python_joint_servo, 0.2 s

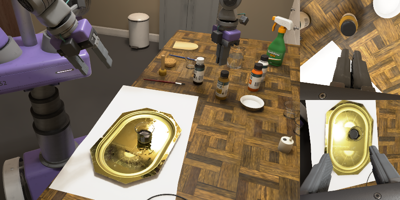R joints -31 41 1 92 11 47 56, 427 149 1029, -6 47 -88, 53 77 37, 64. L joints 50 38 0 67 -15 61 -134, 364 618 918, 0 0 -100, 100 1 0, 8. Torso joints 218. Camera 1072 19 1361, -75 33 -57, 41 91 0
right.servo_j([-0.536, 0.712, 0.016, 1.599, 0.186, 0.821, 0.975])
right.gripper.move(0.064)
left.servo_j([0.878, 0.660, 0.001, 1.162, -0.254, 1.059, -2.344])
left.gripper.move(0.008)
torso.move(0.218)

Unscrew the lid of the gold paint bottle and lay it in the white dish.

left.servo_j([0.900, 0.705, -0.022, 1.066, -0.221, 1.099, -2.267])
left.gripper.move(0.040)
